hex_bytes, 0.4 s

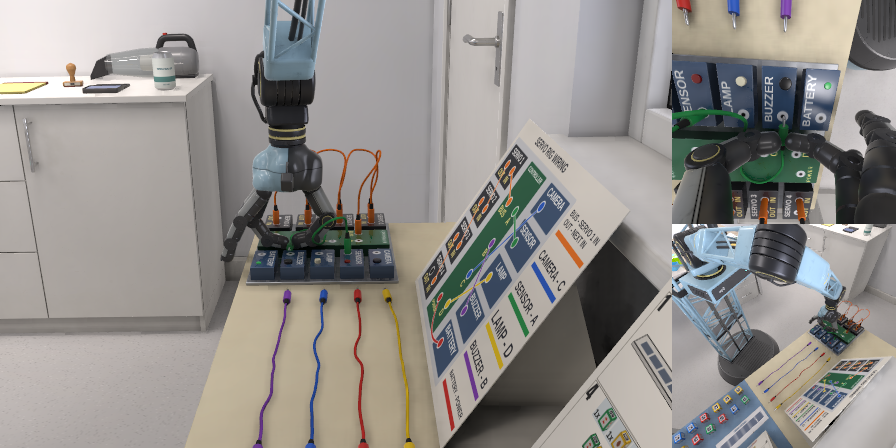R -86 432 1124, -2 100 0, -100 -2 0, 3, tips 0 -15 156, 30 100 173, 0 11 159, -30 102 173. Base. Camera 463, -1 33 94, 100 2 0

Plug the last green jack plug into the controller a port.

7EF80270F7F17CF7FAFFF8008008008007E180E8008008008007E980E800800800
